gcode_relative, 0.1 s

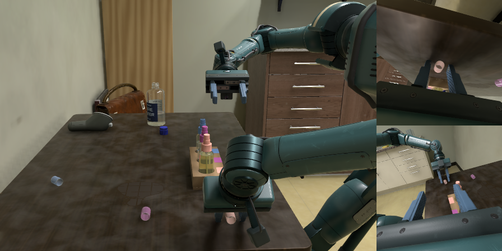R 398 -124 907, 23 94 -25, 97 -24 -1, 58. L 478 134 746, -12 -63 -77, 98 -18 0, 34. Base. Camera 693 735 1111, -21 -93 -29, -98 22 0

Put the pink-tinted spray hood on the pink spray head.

T2 G91 G1 X0.2 Y-0.1 Z-0.4 A0.0 B0.0 C0.0 S12.8
